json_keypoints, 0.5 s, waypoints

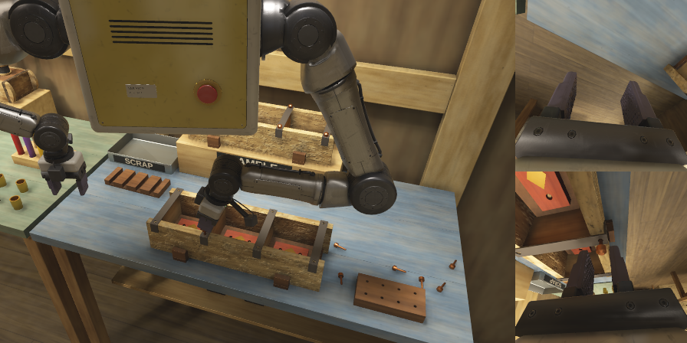R 41 -32 157, 10 30 -95, -95 30 -1, 24. L 129 344 190, 0 0 -100, 0 -100 0, 61. Base. Camera -714 -141 888, 80 -2 -60, 0 -100 2
{"right": {"points": [29.5, -67.5, 271.1, 62.4, -38.2, 157.3, 20.3, -25.0, 157.0]}, "left": {"points": [129.3, 343.8, 309.7, 129.5, 303.5, 189.6, 129.3, 384.5, 189.7]}, "base": [0.0, 0.0, 0.000]}

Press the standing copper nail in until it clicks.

{"right": {"points": [44.2, -21.9, 264.7, 53.9, -24.9, 144.7, 34.7, -19.0, 144.7]}, "left": {"points": [129.5, 344.3, 309.8, 129.7, 304.0, 189.7, 129.5, 385.0, 189.8]}}
